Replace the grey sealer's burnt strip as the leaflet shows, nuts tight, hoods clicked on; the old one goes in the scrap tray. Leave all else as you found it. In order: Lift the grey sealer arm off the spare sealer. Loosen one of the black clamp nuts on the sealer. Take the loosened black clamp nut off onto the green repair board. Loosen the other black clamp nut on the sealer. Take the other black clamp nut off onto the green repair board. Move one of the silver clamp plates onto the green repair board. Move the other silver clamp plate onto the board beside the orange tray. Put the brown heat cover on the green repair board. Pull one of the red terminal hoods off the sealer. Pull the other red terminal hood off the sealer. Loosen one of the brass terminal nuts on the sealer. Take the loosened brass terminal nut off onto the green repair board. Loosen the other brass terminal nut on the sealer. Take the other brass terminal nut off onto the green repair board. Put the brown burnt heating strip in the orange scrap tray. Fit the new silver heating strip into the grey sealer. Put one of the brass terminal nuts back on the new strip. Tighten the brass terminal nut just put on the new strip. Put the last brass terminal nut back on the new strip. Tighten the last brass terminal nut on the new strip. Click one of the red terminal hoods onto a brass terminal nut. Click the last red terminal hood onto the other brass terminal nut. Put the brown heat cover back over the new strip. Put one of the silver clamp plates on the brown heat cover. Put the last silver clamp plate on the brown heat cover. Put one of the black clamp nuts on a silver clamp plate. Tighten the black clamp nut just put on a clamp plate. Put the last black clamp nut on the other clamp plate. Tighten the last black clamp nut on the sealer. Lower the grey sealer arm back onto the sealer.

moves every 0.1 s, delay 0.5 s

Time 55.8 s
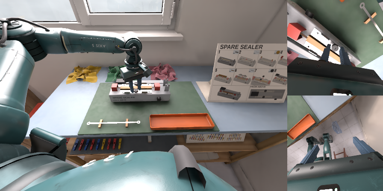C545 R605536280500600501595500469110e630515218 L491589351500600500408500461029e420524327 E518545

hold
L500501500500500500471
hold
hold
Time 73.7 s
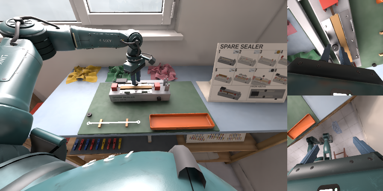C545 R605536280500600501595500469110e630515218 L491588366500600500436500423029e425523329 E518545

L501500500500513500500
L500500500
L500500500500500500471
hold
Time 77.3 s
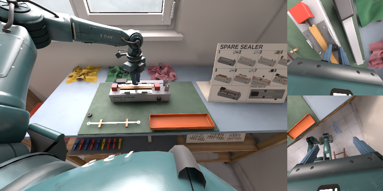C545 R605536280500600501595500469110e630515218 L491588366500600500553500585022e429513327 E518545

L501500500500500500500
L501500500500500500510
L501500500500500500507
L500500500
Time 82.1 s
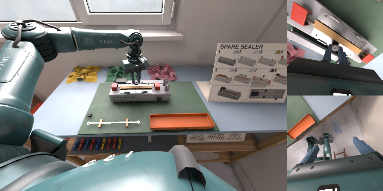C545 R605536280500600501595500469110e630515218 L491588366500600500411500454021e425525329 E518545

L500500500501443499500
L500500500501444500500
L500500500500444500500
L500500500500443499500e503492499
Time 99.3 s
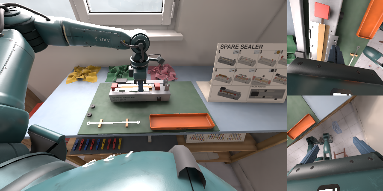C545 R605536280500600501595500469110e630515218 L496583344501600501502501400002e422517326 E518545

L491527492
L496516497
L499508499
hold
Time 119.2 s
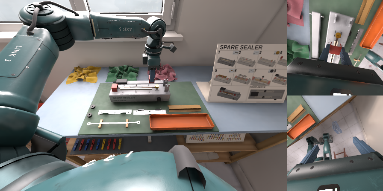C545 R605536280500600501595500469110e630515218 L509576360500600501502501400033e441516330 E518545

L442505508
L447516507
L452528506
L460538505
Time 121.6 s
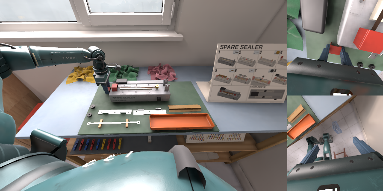C545 R605536280500600501595500469110e630515218 L448604368500600501502501400033e397531315 E518545

L500489500
L501478500
L503468499
L507461495
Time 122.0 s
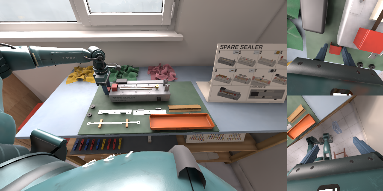C545 R605536280500600501595500469110e630515218 L448605368500600501502501400046e397531315 E518545

L514460490
L524465483
L531476479e508487504
L529492480e509490505
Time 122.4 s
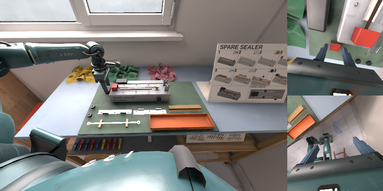C545 R605536280500600501595500469110e630515218 L448598368500600501502501400046e397530314 E518545

L522502485
L511507492
L503505498
L500503500
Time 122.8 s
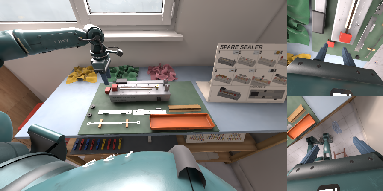C545 R605536280500600501595500469110e630515218 L455582363500600501502501400046e397525314 E518545

L500501500
hold
hold
hold
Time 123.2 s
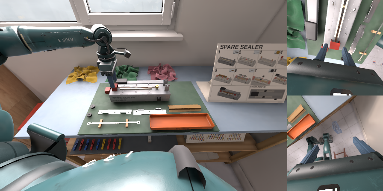C545 R605536280500600501595500469110e630515218 L463583358499600501502501400046e400523316 E518545

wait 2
L500504500
L500508501
L500512501500499500500
L500514501
L500512501
L500507500
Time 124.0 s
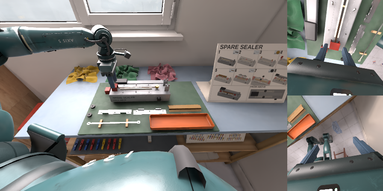C545 R605536280500600501595500469110e630515218 L463583358500600501502501400046e400523316 E518545

hold
hold
hold
L500500500500500500460
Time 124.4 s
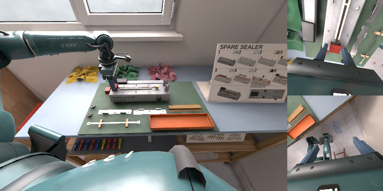C545 R605536280500600501595500469110e630515218 L463588358500600500503501400046e400524316 E518545

L500500500500500500460
L500500500500500500460
L500500500500500500465
hold
hold
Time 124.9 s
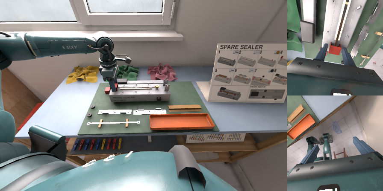C545 R605536280500600501595500469110e630515218 L463589358500600501503501400046e400525317 E518545

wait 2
L500498500
L500495500
L500491500
L499488500
L495483498
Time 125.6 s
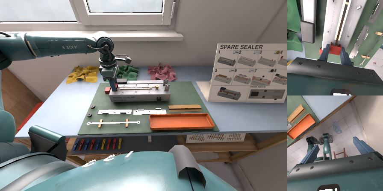C545 R605536280500600501595500469110e630515218 L463589358500600501503501400033e400525317 E518545

L489481495
L480488491
L474500489499500500500
L473518488
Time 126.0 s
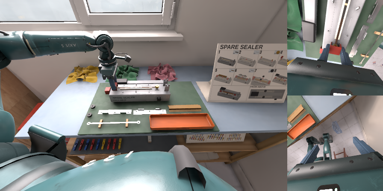C545 R605536280500600501595500469110e630515218 L463587358500600501503501400033e400525316 E518545

L477533490e482512484
L485541493
L492541497
L497534499
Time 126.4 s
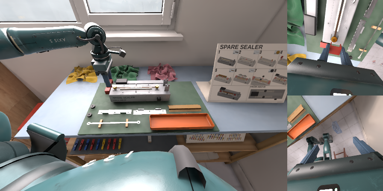C545 R605536280500600501595500469110e630515218 L455581355500600500503500400033e394525311 E518545

L499525500
L500515500
L501508500
hold
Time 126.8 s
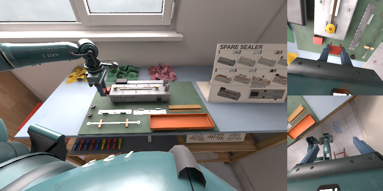C545 R605536280500600501595500469110e630515218 L449595352500600500503500400033e389529307 E518545

hold
L500501500
hold
L500501500500500500513
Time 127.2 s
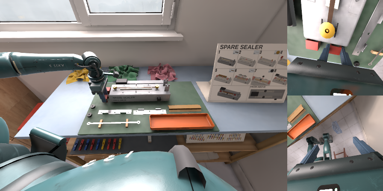C545 R605536280500600501595500469110e630515218 L448604352500600500503500400033e389532307 E518545

hold
hold
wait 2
L500496500
L500491500
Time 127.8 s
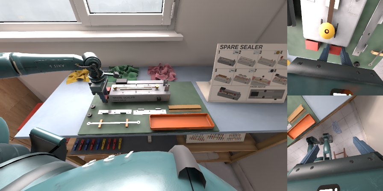C545 R605536280500600501595500469110e630515218 L448605352500600500503500400038e389532307 E518545

L500481500
L502472500500502500500
L508463501500510500500
L515460502500520500482e508484506
L528465503500534500500e518481515
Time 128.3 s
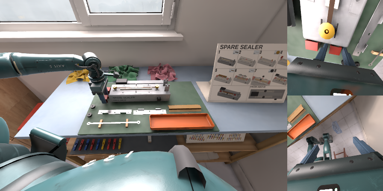C545 R605536280500600501595500469110e630515218 L448604352500600500503500400046e389532307 E518545

L541473505500546500500e529482524
L552485506499552501500e538485530
L557494507500555501500e545490532
L561498507500556500500e549493530
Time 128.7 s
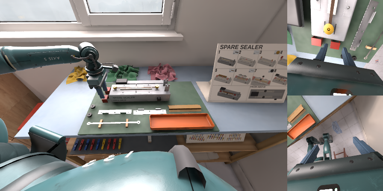C545 R605536280500600501595500469110e630515218 L449593352500600500497500400046e389530307 E518545

L561500507500555500500e551497527
L561500507500555500500e553499523
L561500508500556500500e555501519
L559501508500554500500e554502514
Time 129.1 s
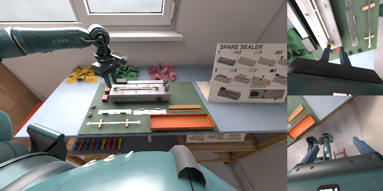C545 R605536280500600501595500469110e630515218 L465581354500600500440500420028e400522316 E518545

L556502507500551500500
L545505505500542499500
L531507504501529499500
L516507504501516500500
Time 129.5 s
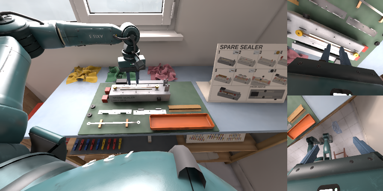C545 R605536280500600501595500469110e630515218 L491581356499600500401499489028e422521328 E518545

L506506502500506500500
hold
hold
L500500500501500500500
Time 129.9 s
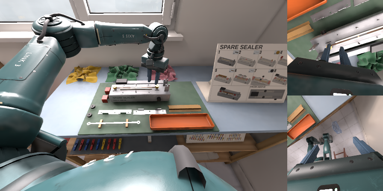C545 R604536280500600501595500469110e630515218 L514582359499600499418500557028e444523332 E518545

hold
hold
hold
hold
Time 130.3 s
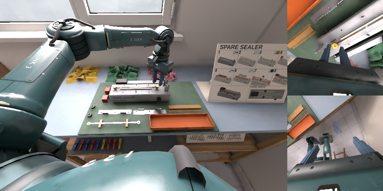C545 R605536280500600501595500469110e630515218 L519585359499600499427500569028e449525333 E518545

L500503500
L500506499
L499509499
L500510499
L500508499
L500505499
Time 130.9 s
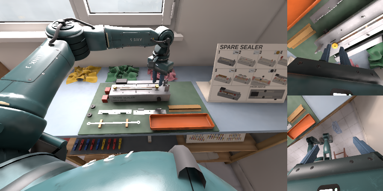C545 R605536280500600501595500469110e630515218 L519585359499600500428500569028e449525333 E518545

hold
L500501500
L500500500500500500472
hold
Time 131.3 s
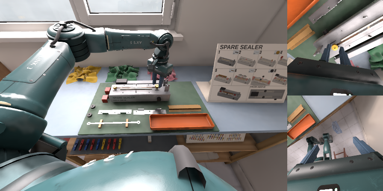C545 R605536280500600501595500469110e630515218 L519588359499600500427500569028e448526333 E518545

hold
hold
hold
hold
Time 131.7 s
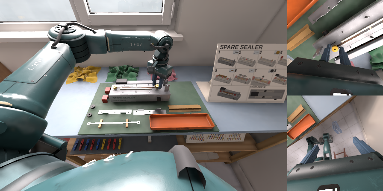C545 R605536280500600501595500469110e630515218 L519589359499600500427500569028e448527333 E518545

L500500500500477500500
L500500500500455499500
L500500500500445499500
L500500500500444499500e501493499
L500500500500444499500
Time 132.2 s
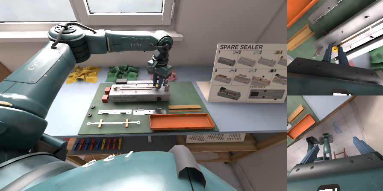C545 R605536280500600501595500469110e630515218 L519589359499600500428500569020e448527333 E518545

L500500500500443499500
L500500500500444499500
L500500500500444500500
L499500500500444500500e501492498
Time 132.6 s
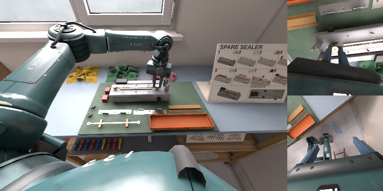C545 R605536280500600501595500469110e630515218 L519589359500600500403500524020e448526333 E518545

L499500500500443500500
L499500500500444500500
L499500500501444500500
L499500500501445500500
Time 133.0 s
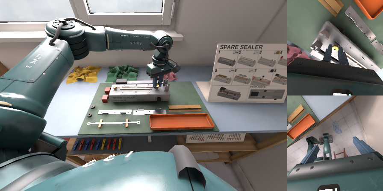C545 R605536280500600501595500469110e630515218 L519589359500600500417500445020e449524333 E518545

L499500500500444500500e502492498
L499500500500444500500
L499499500500444500500
L499499499500443500500
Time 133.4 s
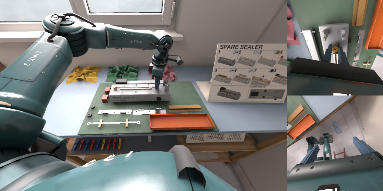C545 R605536280500600501595500469110e630515218 L519589359500600500484500401020e449521332 E518545

L499499499500444500500e504490497
L499499499500444500500
L499499499500444500500
L500499499500444500500
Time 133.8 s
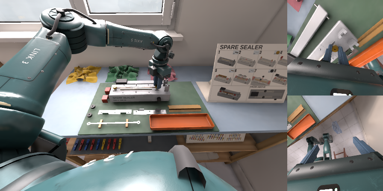C545 R605536280500600501595500469110e630515218 L519589359500600501560500420020e450518331 E518545

L500499499500444499500
L500499499500444499500e505489495
L500499499500444500500
L500499499500443500500
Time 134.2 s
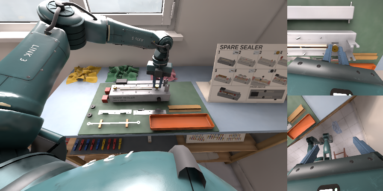C545 R605536280500600501595500469110e630515218 L519589359500600501600500490020e452515330 E518545

L500499499500448500500
L500499499500467500500
L500499500500488500500
L500499500500498500500
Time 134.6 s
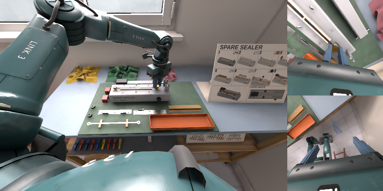C545 R605536280500600501595500469110e630515218 L519589359500600500575500566020e453511329 E518545

hold
L500499500500500500510
L500499500500500500507
hold
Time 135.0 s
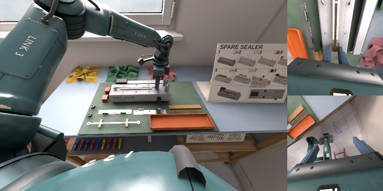C545 R605536280500600501595500469110e630515218 L519589359499600500515500599020e456508327 E518545

L500500500
L500501500500504500500
L500501500500523500500
L500500500500544500500
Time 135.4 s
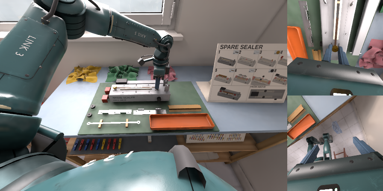C545 R605536280500600501595500469110e630515218 L519589359499600500513500599024e456508327 E518545

L500500500500554500500
L500500500500557500500
L500500500500558501500e496507503
L500501500500557501500
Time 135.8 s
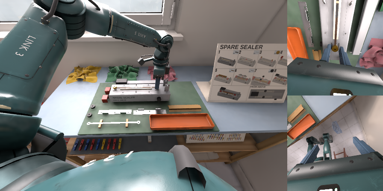C545 R605536280500600501595500469110e630515218 L519589359499600500519500598027e456508327 E518545

L500500500500557500500
L500500500500557500500
L500500500500556500500
L500501500500556501500
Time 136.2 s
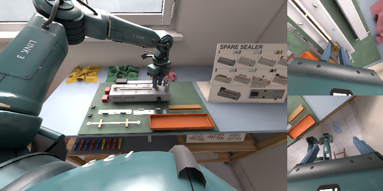C545 R605536280500600501595500469110e630515218 L519589359500600500583500556027e453512329 E518545

L500500500500556501500e498504501
L500500500500557500500
L500500500500557500500
L500501500500558501500
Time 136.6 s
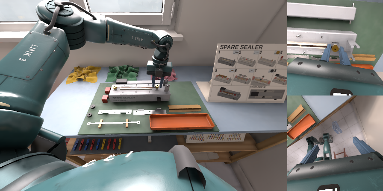C545 R605536280500600501595500469110e630515218 L519589359500600501597500475027e451515330 E518545

L500500500500557501500
L500500500499556500500
L500500500500556500500
L500500500500556500500e500503501
